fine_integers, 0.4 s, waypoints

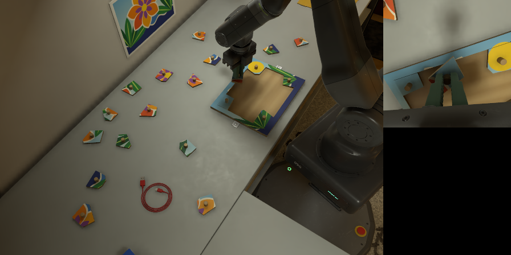R 72 -437 71, 1 0 -100, -100 -1 -1, 11. Base. Camera 653 114 937, -30 -47 -83, -77 63 -8
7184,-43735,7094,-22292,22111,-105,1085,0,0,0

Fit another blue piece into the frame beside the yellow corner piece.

2041,-44051,6503,-17740,25956,-64,0,-13,14,1
